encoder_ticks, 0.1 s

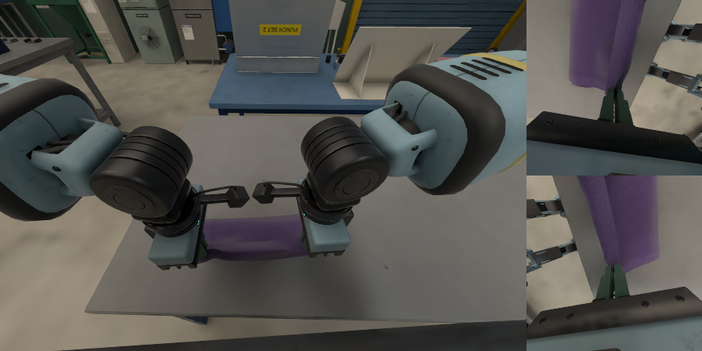R joints 143 30 -108 131 103 -73 6, 347 -97 124, -1 -1 -100, 100 1 -1, 4. L joints 140 32 -104 133 100 -76 8, 343 105 124, 0 0 -100, -100 0 0, 4. Torso joints 372. Base. Head -3 48. Camera 205 -4 472, 67 -3 -74, -5 -100 0
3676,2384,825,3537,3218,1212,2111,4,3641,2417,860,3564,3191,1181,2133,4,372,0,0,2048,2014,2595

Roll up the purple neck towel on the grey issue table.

3676,2384,825,3537,3219,1211,2111,0,3641,2418,860,3563,3191,1180,2132,0,372,0,0,2048,2014,2595
